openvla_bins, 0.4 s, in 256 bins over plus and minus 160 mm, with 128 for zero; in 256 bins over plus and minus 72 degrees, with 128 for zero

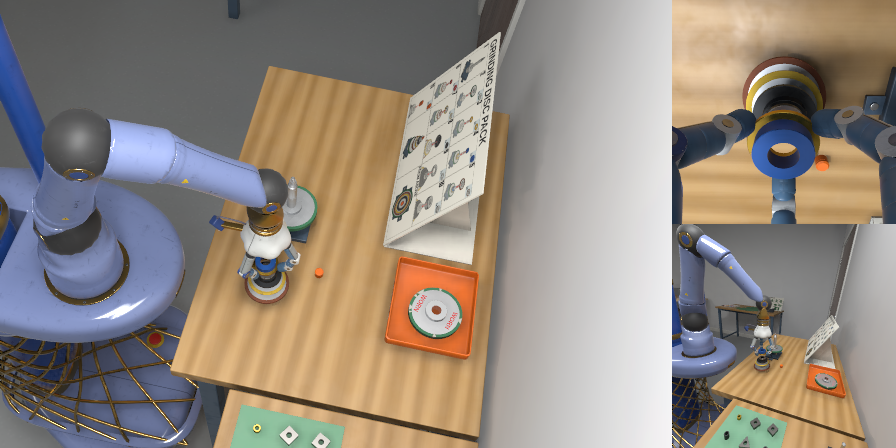R -135 75 1461, -8 51 85, 65 -62 43, 44, tips 0 -30 146, 26 15 146, -26 15 146. Base. Camera 1402, 8 -51 -86

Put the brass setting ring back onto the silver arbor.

139 79 90 128 128 128 52 128 128 128 128 128 128 128 128 128 128 128 128
